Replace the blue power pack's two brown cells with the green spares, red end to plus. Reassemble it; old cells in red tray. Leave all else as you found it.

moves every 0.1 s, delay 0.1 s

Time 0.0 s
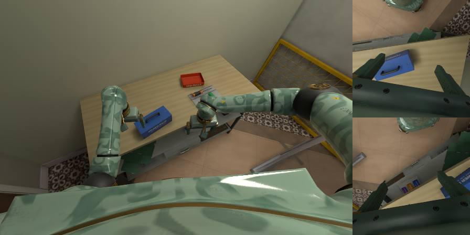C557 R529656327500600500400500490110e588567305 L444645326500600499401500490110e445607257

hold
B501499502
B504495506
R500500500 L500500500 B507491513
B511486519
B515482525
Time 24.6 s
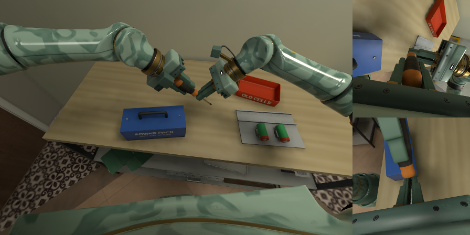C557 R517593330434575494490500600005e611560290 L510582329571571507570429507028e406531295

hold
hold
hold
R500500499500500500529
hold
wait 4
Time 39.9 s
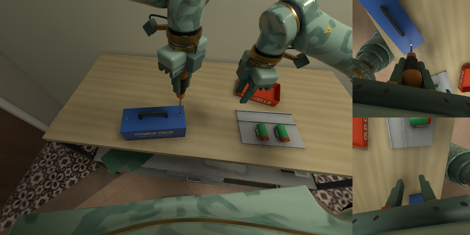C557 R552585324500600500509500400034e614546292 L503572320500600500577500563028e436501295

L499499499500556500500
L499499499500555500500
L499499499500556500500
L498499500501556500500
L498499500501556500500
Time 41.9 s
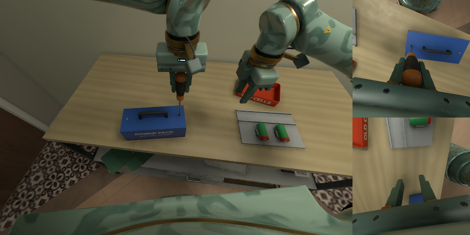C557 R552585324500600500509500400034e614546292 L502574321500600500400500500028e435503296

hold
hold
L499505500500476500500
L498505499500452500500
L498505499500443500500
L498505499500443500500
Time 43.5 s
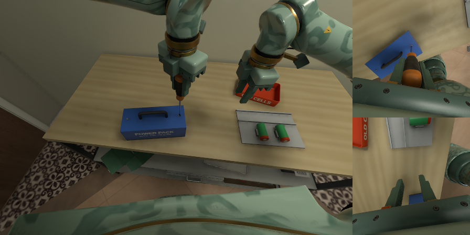C557 R552585324500600500509500400034e614546292 L502574320500600501579501439028e435503296

L501505499500443499500
L501505499499443499500
L501505500499443499500
L501505500499443499500
L501505500500443500500
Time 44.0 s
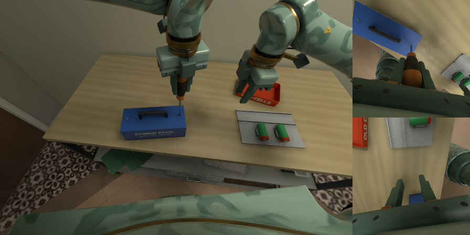C557 R552585324500600500509500400034e614546292 L502574320500600500587500550028e435504297

L501505500500442500500
L500505501500443499500
L500504501500446499500
L500498501499467499500
L500491500499492499500
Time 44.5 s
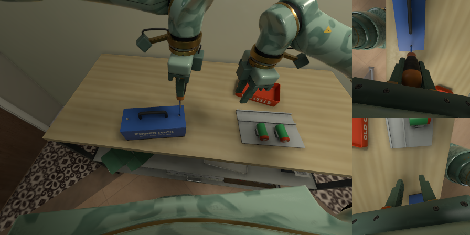C557 R552585324500600500509500400034e614546292 L503574321500600500510500599028e436504297

L500490499500521500500
L500495498501544500500
L500499498500554500500
L500500499500556500500
L499500498500556500500
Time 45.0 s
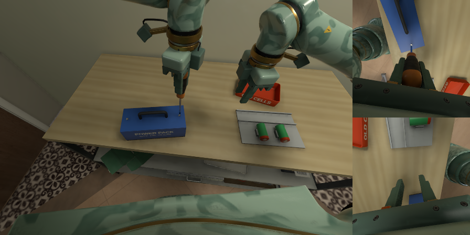C557 R552585324500600500509500400034e614546292 L503571320500600500553500585028e435503296

L499499498500555500500
L499499499500556500500
L499499499500556501500
L498499499500556501500
L499499499500556500500
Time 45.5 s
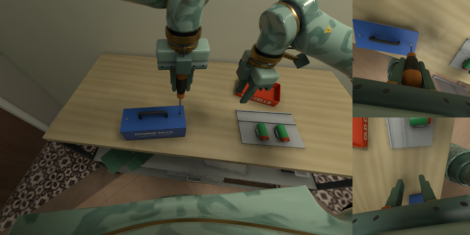C557 R552585324500600500509500400034e614546292 L502571320500600500600500494028e435502296

L499499500500556500500
L499499500500555500500
L499499500500556500500
L499499500500556500500
L499500501500555500500
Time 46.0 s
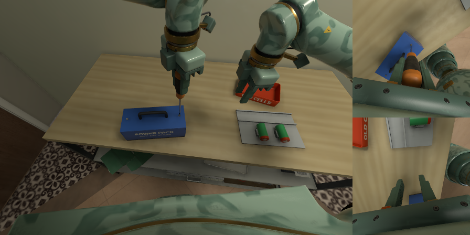C557 R552585324500600500509500400034e614546292 L502571320500600500542500409028e435502296

L499500501500556500500
L500499501500556500500
L500499500500557501500
L501499500500557501500
L501499501500556500500
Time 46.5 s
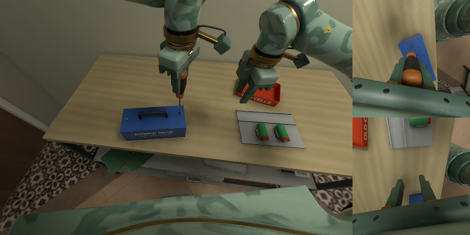C557 R552585324500600500509500400034e614546292 L501571320500600500441500420028e435502296

L501499501500556500500
L500501500500552500500
L500507499500532501500
L500512499500511501500
L500509499
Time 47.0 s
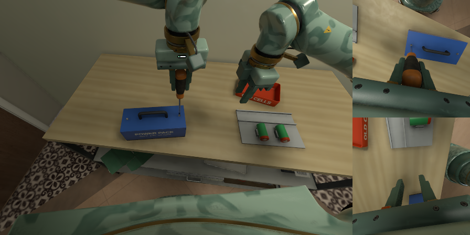C557 R552585324500600500509500400034e614546292 L502573321500600500400500498028e435503296

hold
hold
hold
L499504500500476500500
L499504499500452500500
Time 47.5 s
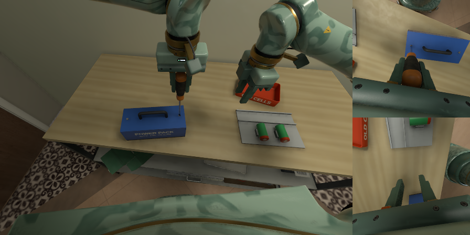C557 R552585324500600500509500400034e614546292 L502574321500600500400500500028e435503297

L499504499500444500500
L499504499500443500500
L498504499500443499500
L499504498500442499500
L499505498500443500500
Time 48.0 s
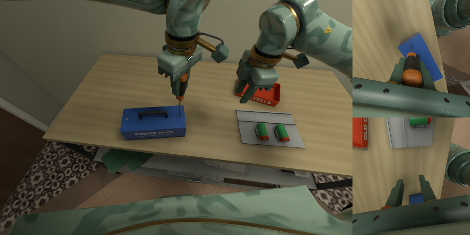C557 R552585324500600500509500400034e614546292 L501574321500600500454501411028e434504297

L500505498499443500500
L500505498499443500500
L500505498500443500500
L501505498500442500500
L501505499499443500500
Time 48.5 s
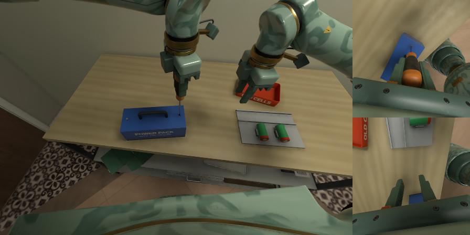C557 R552585324500600500509500400034e614546292 L502574320500600501547501412028e434504297

L501505499499443500500
L501505499500442499500e501502501
L501505499500442499500
L501505499500443500500
L501505500499444500500
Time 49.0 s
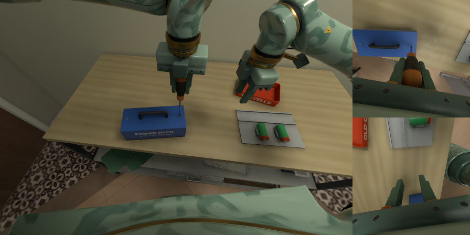C557 R552585324500600500509500400034e614546292 L502574320500600501600500500028e435505297

L501505500499443499500
L500505500500443499500
L500505500500443499500
L500505501499443499500
L500504501499447499500
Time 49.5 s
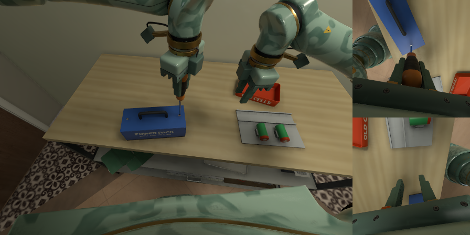C557 R552585324500600500509500400034e614546292 L503574320500600501549499587028e435506298

L500497500499467500500
L500491500500491500500
L500491499500521500500
L500495498500545500500
L500499498500554500500
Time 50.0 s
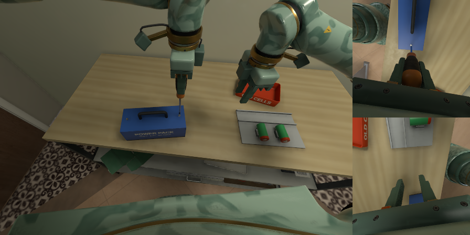C557 R552585324500600500509500400034e614546292 L503571320500600500515500599028e435505297

L500500498500556500500
L499499498500556500500
L499498499500556500500
L499499499500556500500
L499500499500556500500
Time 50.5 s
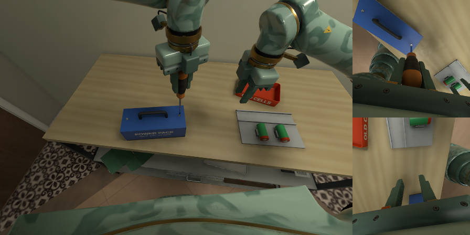C557 R552585324500600500509500400034e614546292 L502571320500600500593500535028e435504297

L499499499500556500500
L499499499500556500500
L498499500500555500500
L498499500500555500500
L499500500500556500500
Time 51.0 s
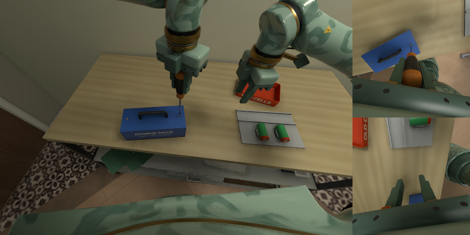C557 R552585324500600500509500400034e614546292 L502571320500600500569500427028e434503296

L500500501500556500500
L500499501500556500500
L499499501500557500500
L500499500500557500500
L500499500500555500500
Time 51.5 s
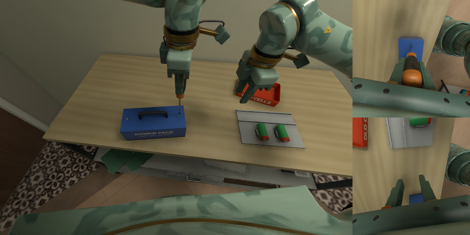C557 R552585324500600500509500400034e614546292 L501571320500600500479500402028e434503296

L501499500500556500500
L501499501500556500500
L501500500500555500500
L500501500500552500500
L500506499500532501500
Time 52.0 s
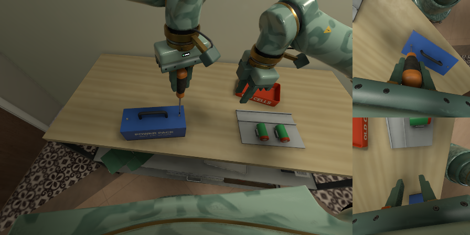C557 R552585324500600500509500400034e614546292 L502571321500600500404500471028e435503296

L500512499500511501500
L500509499500502500500
hold
hold
hold
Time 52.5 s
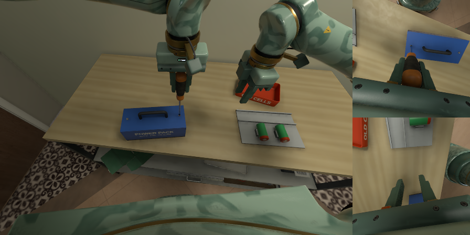C557 R552585324500600500509500400034e614546292 L502574321500600500400500500028e435504297

L499504500500476500500
L499504499500452500500
L499504499500444500500
L499504499500444500500
L499504498500444499500
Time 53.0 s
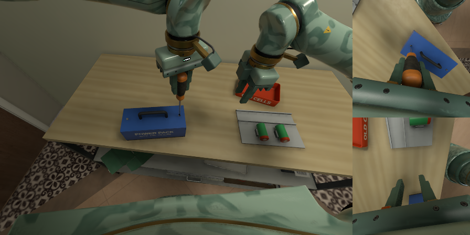C557 R552585324500600500509500400034e614546292 L502574321500600500416500446028e435504297

L499505498500443499500
L499505498500442500500
L500505499499443500500
L500505499499443500500
L500505498500444500500
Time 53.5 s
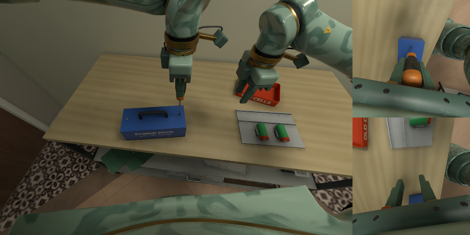C557 R552585324500600500509500400034e614546292 L502574320500600501507500400028e434505297

L500505498500444500500
L500505499499443500500
L501505499499443500500
L501505499499443500500
L501505499499444499500
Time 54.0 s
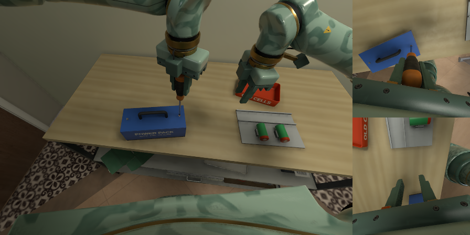C557 R552585324500600500509500400034e614546292 L502574320500600501591500458028e434506297

L500505499499444499500
L501505500499443499500
L501505500499443500500
L501505500499444500500
L500505500500443499500
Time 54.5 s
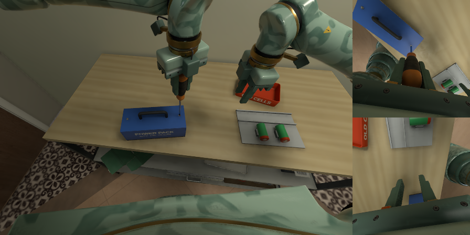C557 R552585324500600500509500400034e614546292 L503574320499600500574500567028e435508298

L500505500500443499500
L500505500499447499500e498504501
L500505500499466499500
hold
hold
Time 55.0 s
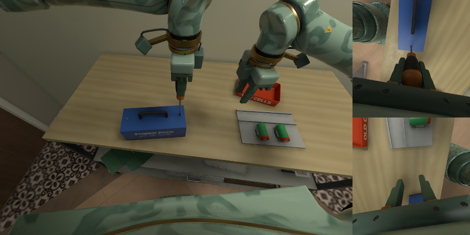C557 R552584324500600500509500400034e614546292 L503573320500600500502500600028e434508298

hold
L500498499499499500500
L500491499499503500500
L500490499499523500500
L500495498500544500500
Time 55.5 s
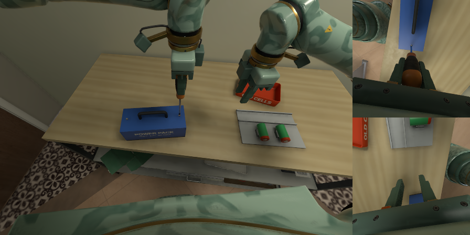C557 R552584324500600500509500400034e614546292 L503571320500600500508500600028e434507297

L500499498500554500500
L500500499500556500500
L500499499500555500500
L499499499500556500500
L499499499500556500500
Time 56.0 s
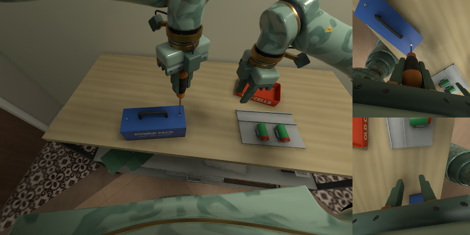C557 R552584324500600500509500400034e614546292 L503571320500600500589500545028e435505297

L499499499500555500500
L499500499500555500500
L499499499500556500500
L499499500500556500500
L499499500500555500500
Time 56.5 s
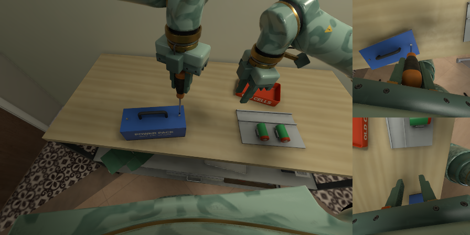C557 R552584324500600500509500400034e614546292 L502571320500600500576500435028e434504296

L499499500500556500500
L499499500500556500500
L499500500500556500500
L499500500500556500500
L500499501500555500500
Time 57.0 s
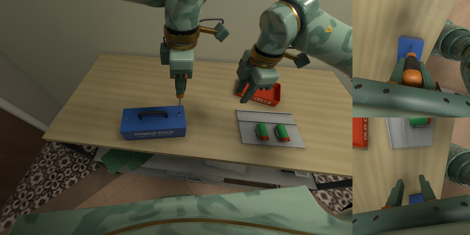C557 R552584324500600500509500400034e614546292 L502571320500600500489500401028e434503296

L500499501500555500500
L500499500500556501500
L501499500500556501500
L501499500500556500500
L501501500500553500500
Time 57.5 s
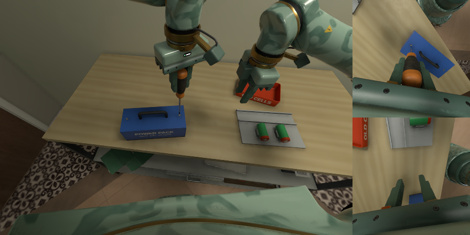C557 R552584324500600500509500400034e614546292 L502571320500600500404500471028e434503296

L500507500500532500500
L500512500500511500500
L500508499
hold
hold
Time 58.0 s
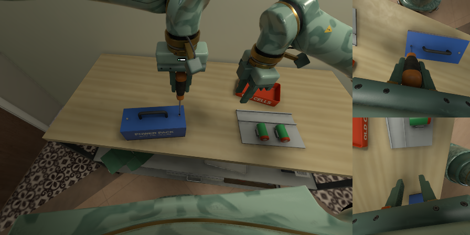C557 R552584324500600500509500400034e614546292 L502573321500600501400500500028e435504297

L500504500499500500500
hold
hold
L499504499500494500500
L499504499500488500500
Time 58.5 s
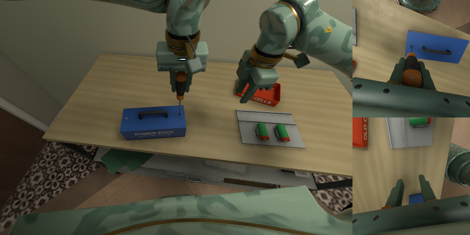C557 R552584324500600500509500400034e614546292 L502573321500600500400500499028e435504297

L499504500499485500500
L499504500499484500500
L499505499500483500500
L499505499500480500500
L499505499500472500500
